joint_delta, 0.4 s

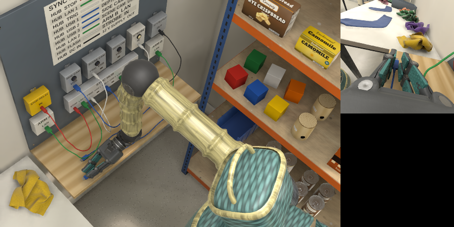R joints 107 -3 -7 103 -82 70 6, 685 -54 56, 14 88 -45, 99 -16 0, 16. Torso joints 784. Base. Camera 41 466 1696, 30 -48 -82, -76 -65 11

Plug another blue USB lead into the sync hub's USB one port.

R580549488635619501453484
